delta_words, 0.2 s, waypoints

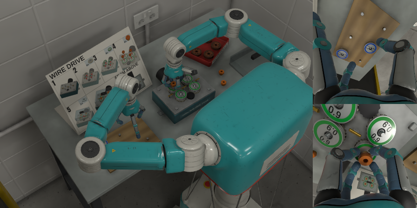R 58 1333 1099, 0 100 -1, -92 0 -38, 30, tips 0 -21 123, 22 0 123, 0 22 123, -22 0 123. L -120 1304 895, -1 100 1, 93 0 37, 60, tips 0 36 123, 90 0 114, 0 -37 123, -96 0 109. Base. Camera 1453, -1 80 60, 100 1 0

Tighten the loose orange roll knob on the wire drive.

R right 0 cw 11 close 8t500505500i494500500m500496500r506500500 L right 0t500500499i504500496m500500500r500500500
